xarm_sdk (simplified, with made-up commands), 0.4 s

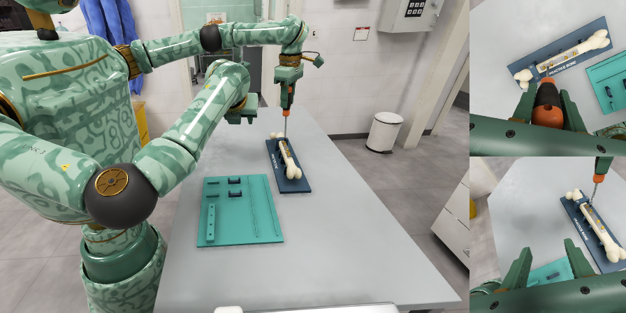R 477 119 1070, 1 71 -71, 100 -1 0, 50. L 616 276 1069, 2 2 -100, -48 -88 -3, 33. Base. Camera 572 -495 1345, -15 82 -54, 99 16 -3
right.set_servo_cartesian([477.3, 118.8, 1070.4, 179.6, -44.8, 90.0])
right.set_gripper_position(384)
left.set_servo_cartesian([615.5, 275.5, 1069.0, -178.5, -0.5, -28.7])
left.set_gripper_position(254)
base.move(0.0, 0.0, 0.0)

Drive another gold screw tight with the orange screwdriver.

right.set_servo_cartesian([477.1, 118.7, 1070.7, 179.6, -44.9, 90.0])
left.set_servo_cartesian([617.0, 265.6, 1069.0, -180.0, -1.0, 21.8])
left.set_gripper_position(0)
base.move(0.0, -0.1, 0.0)
